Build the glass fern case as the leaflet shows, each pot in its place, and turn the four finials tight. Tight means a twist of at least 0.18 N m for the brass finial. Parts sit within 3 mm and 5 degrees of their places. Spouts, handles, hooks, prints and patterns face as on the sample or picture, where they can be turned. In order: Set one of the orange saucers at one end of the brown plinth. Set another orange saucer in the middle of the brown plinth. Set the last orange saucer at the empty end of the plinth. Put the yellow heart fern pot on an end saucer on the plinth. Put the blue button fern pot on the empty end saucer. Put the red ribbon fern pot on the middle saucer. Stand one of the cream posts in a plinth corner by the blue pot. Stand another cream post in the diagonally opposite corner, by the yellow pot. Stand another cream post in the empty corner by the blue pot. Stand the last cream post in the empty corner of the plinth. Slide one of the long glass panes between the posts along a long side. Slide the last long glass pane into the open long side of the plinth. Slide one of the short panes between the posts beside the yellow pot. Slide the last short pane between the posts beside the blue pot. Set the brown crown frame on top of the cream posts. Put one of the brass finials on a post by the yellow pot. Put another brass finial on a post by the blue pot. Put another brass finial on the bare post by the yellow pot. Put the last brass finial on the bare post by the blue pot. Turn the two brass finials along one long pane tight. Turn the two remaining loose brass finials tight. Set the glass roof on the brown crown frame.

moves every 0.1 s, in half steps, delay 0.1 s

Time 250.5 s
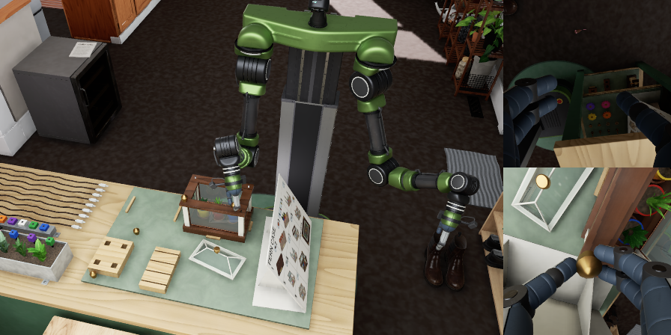C544 R488806525501600499471501596017t500482645i512515646m488517646e496814600 L674822497500600500456500410059t500539645i512462647m488462647e634809572

hold
R503500503
L497500503
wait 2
R500506503
R500512503
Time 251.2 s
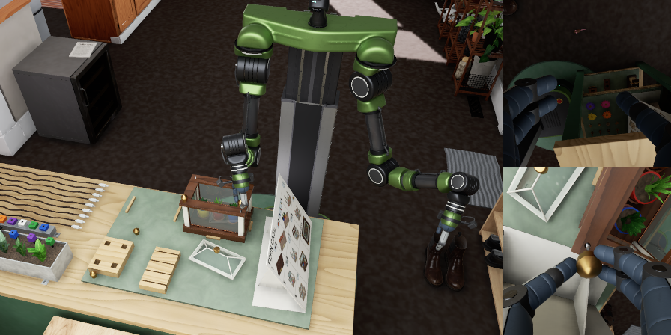C544 R491805526500600500470500595017t500482645i512515646m488517646e497814600 L674822497500600500456500410059t500539645i512462647m488462647e634809572

R500522503
R499528501
R499530504
R499524504
R499516501
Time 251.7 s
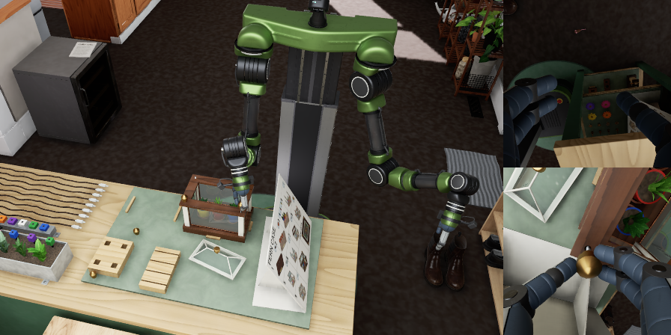C544 R491809526500600500470500595017t500482645i512515646m488517646e497815603 L674822497500600500456500410059t500539645i512462647m488462647e634809572

R499510501499498499500
hold
hold
hold
hold
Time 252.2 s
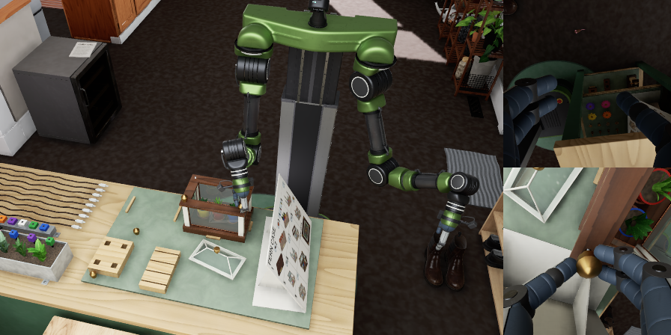C544 R491811526501600500469501595017t500482645i512515646m488517646e498815605 L674822497500600500456500410059t500539645i512462647m488462647e634809572

hold
R497502503500500503500
R497504503
R497508503
R500510503500502500500
R500510503
R500508503
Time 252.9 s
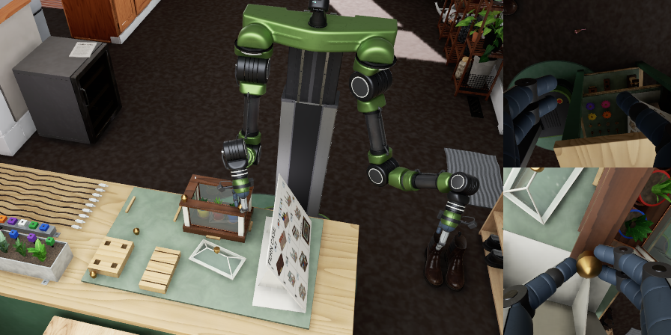C544 R491812526500600500470500595017t500482645i512515646m488517646e498815606 L674822497500600500456500410059t500539645i512462647m488462647e634809572

R499506501
hold
hold
R499504501t500508498i500492498m500493498 L490496496499502499500t500496500i500504500m500504500
Rt500503499i500497499m500497499 L477490489499506499500t500488500i500512500m500512500
R499498501t500499500i500501500m500501500 L455480475497514497500t500498500i500502500m500502500
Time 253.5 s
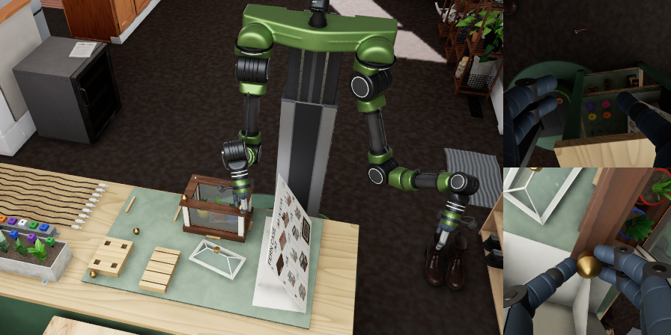C544 R491812526500600500470500595017t500482645i512515646m488517646e498815606 L673821497500600500456500410056t500537645i512464647m488464647e634809572

R497488503t500498500i500502500m500502500 L435472464494522497500t500494499i500505499m500505499
R496472504t500497500i500503500m500503500 L415462450493528496500t500495500i500506500m500506500
R493460507500502500500t500496500i500504500m500504500 L401454442493532496500t500495499i500505499m500505499
R481456518500508500500t500495500i500507500m500505500 L392450437491534495500t500498500i500502500m500502500
R464462529501514499500 L388448436491536495500t500498500i500502500m500502500
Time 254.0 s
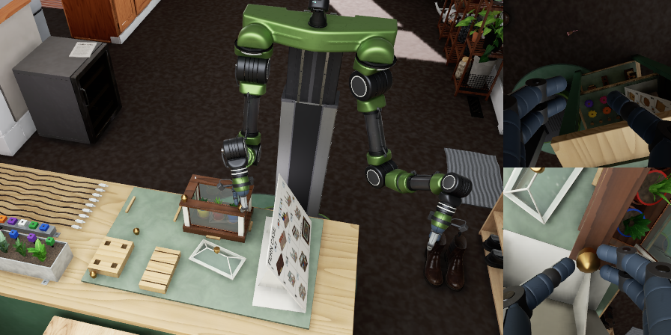C544 R491808526500600500471500596026t500478645i512520647m488521646e497815602 L659815488503600496441498419038t500528645i512473646m488473646e630808566

R441478549503524497500 L388448436491536495500t500493499i500505499m500506499
R423494565503534494500t500499500i500502500 L386446434491536497500t500499500i500502500m500502500
R406508579505540494500m500501500 L388446436491536497500t500494499i500505499m500505499
R397514590505546494500t500499500 L389446434493536496500t500503501i500499501m500498501
R394520595505548494500 L389446434493536496500
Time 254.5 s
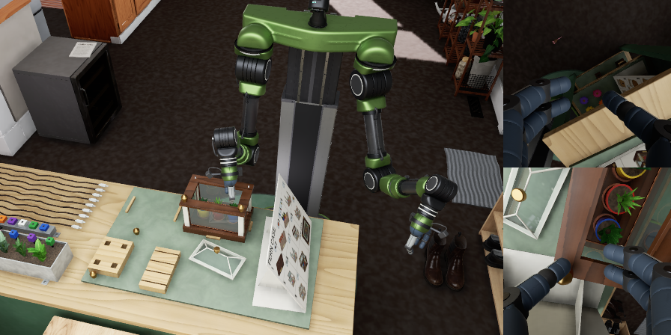C544 R480804535503600501487499599033t500475645i512525647m488524646e495815605 L638805475504599490424496435031t500524645i512476646m488476646e626804557

R393522597505548494500 L390446433494536497500
R394522598505548494500 L390444433494534497500m500499500
R396522599504548496500 L390444433494534497500
R399522605504550496500 L390444433496534496500
R401520608504550496500 L392444431496536496500
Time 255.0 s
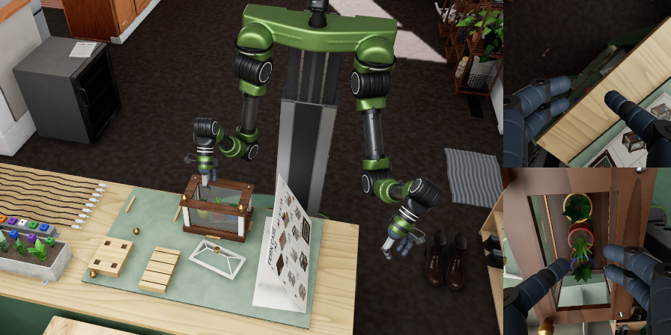C544 R458808554508600503520496598034t500474645i512525647m488525646e494817615 L616794461504599485411497455034t500526645i512475647m488475647e619796543

R412522612504550496500 L393442433497536497500
R422528616505548494500 L395442431497534497500
R433538621507548493500 L395442431497534497500
R442546624508548491500 L396442432497534497500
R452556625510546490500 L403446437496532499500
